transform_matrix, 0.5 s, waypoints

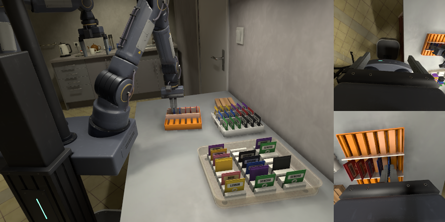R 340 -371 69, 0 0 -100, -5 100 0, 5. L 378 -1 381, 0 0 -100, 0 -100 0, 110. Base. Camera -605 -508 500, 89 17 -41, 13 -99 -11
right matrix: -0.999 -0.047 0.004 0.340 -0.047 0.999 0.000 -0.371 -0.004 0.000 -1.000 0.069; gripper: 0.005
left matrix: 1.000 0.000 -0.002 0.378 0.000 -1.000 0.002 -0.001 -0.002 -0.002 -1.000 0.381; gripper: 0.110
base: 0.000 0.000 0.000

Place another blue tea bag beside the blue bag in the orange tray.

right matrix: -0.999 -0.047 0.004 0.340 -0.047 0.999 0.001 -0.371 -0.004 0.000 -1.000 0.069; gripper: 0.018
left matrix: 1.000 0.000 -0.001 0.377 0.000 -1.000 0.001 -0.001 -0.001 -0.001 -1.000 0.381
